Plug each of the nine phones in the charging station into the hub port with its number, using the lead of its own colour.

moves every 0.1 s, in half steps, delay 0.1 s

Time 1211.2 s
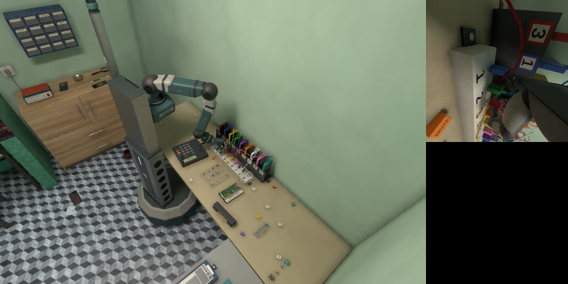C546 R527796511551553433578503562001t517536606i518560607m506545563e498677523

hold
R494506503496498502500
R496506500
R496506500500500502500
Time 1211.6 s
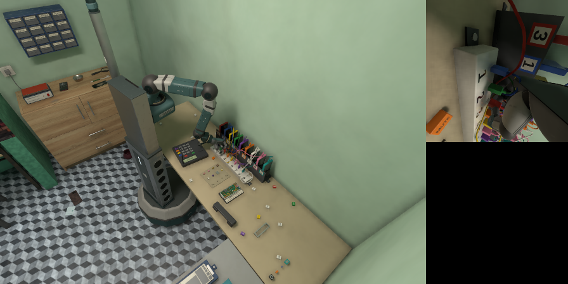C546 R527796511552552432577505563001t518536606i518560607m506545563e498678523

R496506502502502500500
R496506502502500500500
R496506504498498502500
R496506504498498502500
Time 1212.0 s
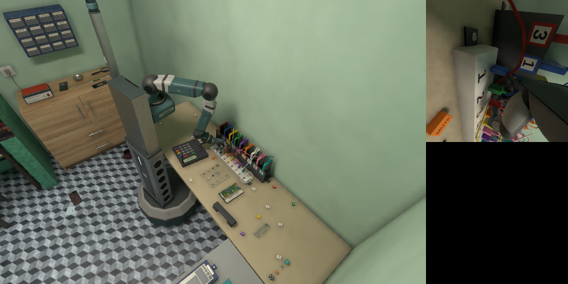C546 R527796511552552432578504563001t518536606i518560607m506545563e498678523

hold
hold
R494506503
hold
R494506503500500502500
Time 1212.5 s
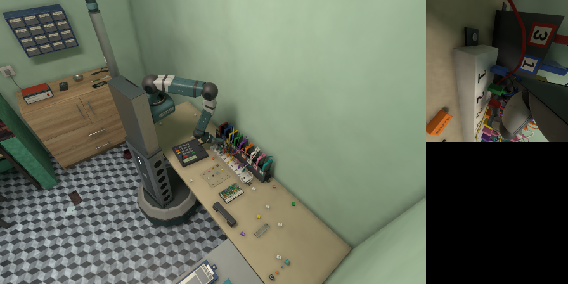C546 R527796511552552432577505563001t518536606i518560607m506545563e498678523

R494506505
R496508504502500502500
R496508504502500504500
R496508502505502506500
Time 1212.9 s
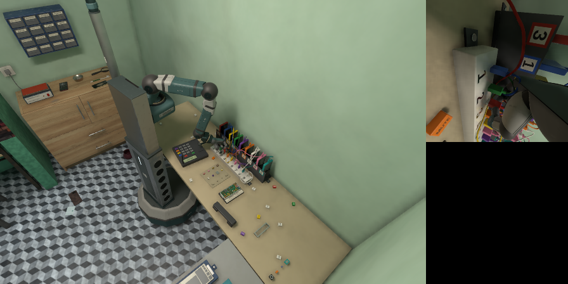C546 R527796511552553433578504563001t518536606i518560607m506545563e498677523

R496508500
hold
R494508503498498498500
R494508505
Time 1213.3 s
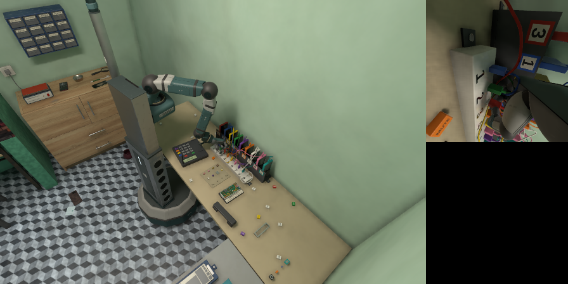C546 R527797511550555433578504562001t518536606i518560607m506545563e498676523

R494508505498498500500
hold
hold
hold
R494508505
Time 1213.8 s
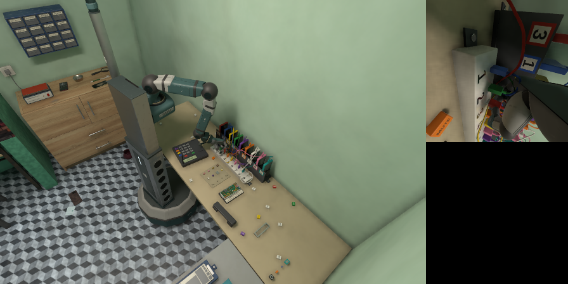C546 R527796511551553433578504563001t517536606i518560607m506545563e498677523

R494508505498498502500
R495510507
R494510505500500502500
hold
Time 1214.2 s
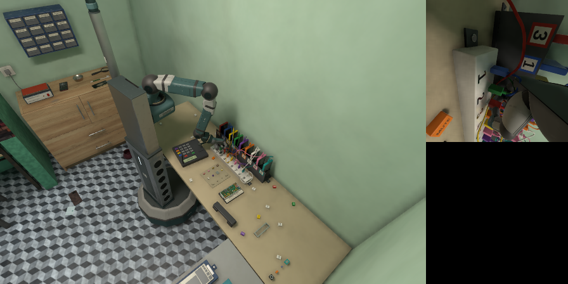C546 R527797511551553433578505563001t517536606i518560608m506545563e498677523

R496510502
R496510502500500502500
R494510503
hold
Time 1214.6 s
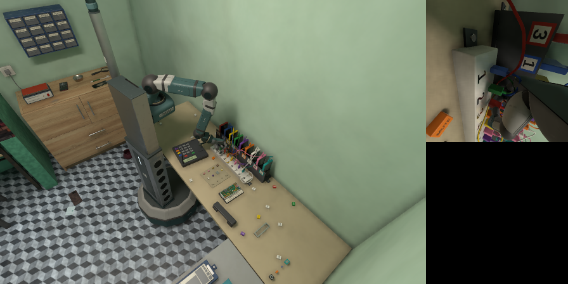C546 R527797511551554433578504563001t517536606i518560608m506545563e498677523

R494510505
hold
hold
R496506502t504523485
R498502500t503517490i504483490m500500502
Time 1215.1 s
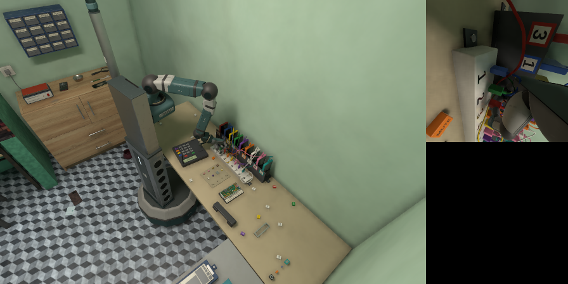C546 R527797511551554433578504563001t517536606i518560608m506545563e498677523

R500500500t501504499i501495497m500498507
Rt500494501i499504500m500499507
R498492500t500492502i500505500m500500506
R500482500t500492501i499505500m500500506
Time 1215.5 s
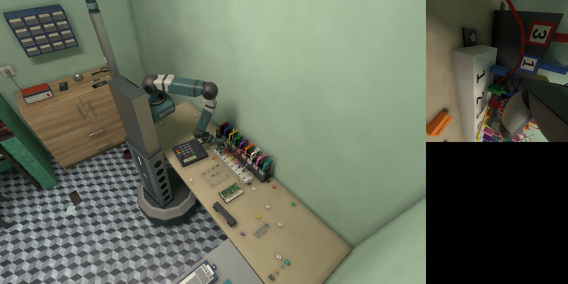C546 R527796511551554433578505563003t518534607i518561608m506543568e498677523

R502478500500500500500t500496500
R502480500t500500499i500501500m500500503
R502488500i500499500
R500496500
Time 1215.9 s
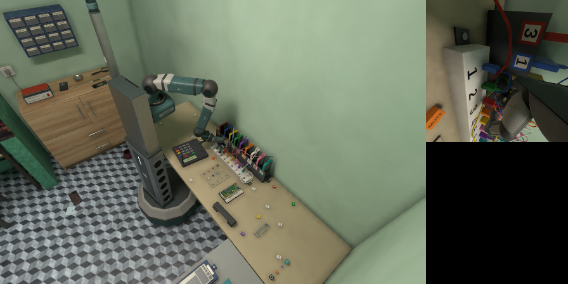C546 R527792511550554433578505563012t518528607i517566608m506543574e498673523

hold
hold
Rt500504500i501495500
hold
Rt500504500i501495500
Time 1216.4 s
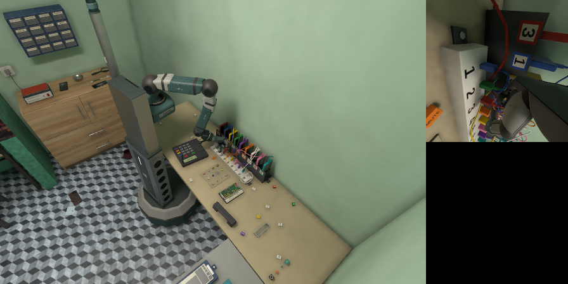C546 R527792511550554433578505563008t518530607i518563608m507543574e498672523

Ri500495500
Rt500502500i500495500
R500502500t500502500i500495500
R500504500t500503500i501495500
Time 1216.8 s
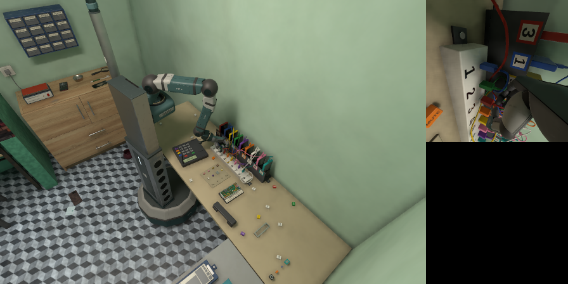C546 R527792511550554433578505563001t518534607i518557608m507543574e498672523

R498508498t500503500i501495500
R496510498t500503499i501495499
R496512500t500503500i501495499
R498514502491496495500t500503500
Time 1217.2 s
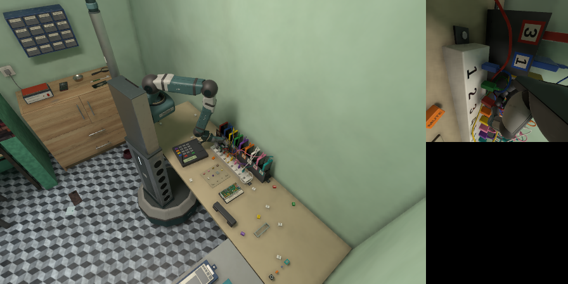C546 R527793511551554433578505562000t518537607i519553608m507543574e498673523

R498512502487494491500t500504500i501495499
R494510503498498498500t500505499i500498499
R492510499511504509500t500504497i500495497
R493512495518510516500t502514491i503486490m500500497
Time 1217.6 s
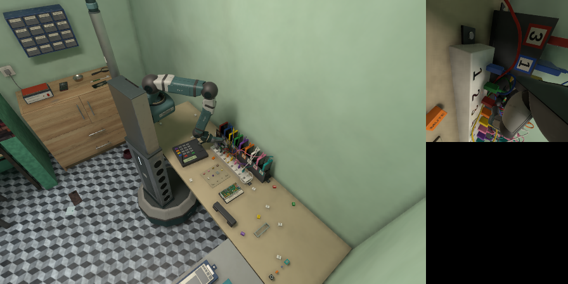C546 R526794511552552432578504563000t517539607i519553609m507543574e498675523

R495512494518510516500t504521484i505478483
R496514496505504508500t504523482i506476481m500500497
R496516498494496499500t503520485i505479483m500500497
R492516501489494495500m500500497
